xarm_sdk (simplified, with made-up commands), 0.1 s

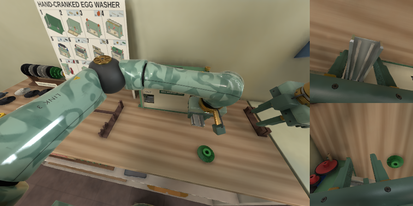R 475 -292 174, 27 14 -95, -96 -8 -28, 37. L 498 -109 104, 32 0 -95, -1 100 0, 52. Base. Head 11 45. Camera 197 16 454, 70 13 -71, 19 -98 0
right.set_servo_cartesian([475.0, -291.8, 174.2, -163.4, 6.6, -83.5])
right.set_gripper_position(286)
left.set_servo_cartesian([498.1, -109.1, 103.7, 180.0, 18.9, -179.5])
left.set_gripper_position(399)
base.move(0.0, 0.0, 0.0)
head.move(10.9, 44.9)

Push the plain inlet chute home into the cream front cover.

right.set_servo_cartesian([477.3, -292.3, 172.7, -163.6, 6.7, -83.5])
left.set_servo_cartesian([501.3, -108.7, 102.6, 180.0, 19.8, -179.6])
left.set_gripper_position(322)
base.move(0.2, 0.0, 0.0)
